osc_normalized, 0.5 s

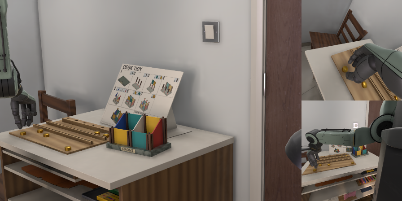R 14 580 59, 0 -1 -100, 34 94 -1, 30, tips 19 31 148, 31 80 150, 8 80 150, -13 49 79. Base. Camera 451 -1491 581, 6 98 -21, 100 -6 -4

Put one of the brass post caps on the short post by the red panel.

[-0.045, 0.027, -0.043, -0.001, -0.002, 0.007, 0.48, 0.000, 0.000, 0.000, 0.000, 0.000, 0.000, 0.000, 0.000, 0.000, 0.000, 0.000, 0.000, 0.000, 0.000, 0.000]
